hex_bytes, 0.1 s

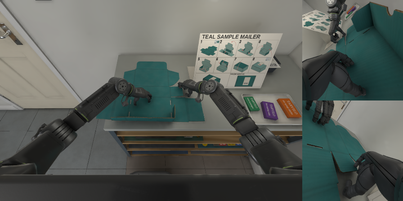R 190 640 476, -17 97 18, -67 -24 70, 25, tips 14 14 90, 13 66 92, 5 37 62, -8 34 56, -17 32 50. L -49 632 394, 1 100 1, -95 1 -31, 67, tips 13 2 104, 17 -76 106, 3 -80 105, -11 -81 102, -23 -80 90. Base. Head 0 57. Camera 646, 0 84 54, 100 0 0

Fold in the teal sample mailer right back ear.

800800800800800800AE28008008008008008008008008008008008008008008008008008008008008002368008008008008008008008008008008008008008008008007FF7FE800800
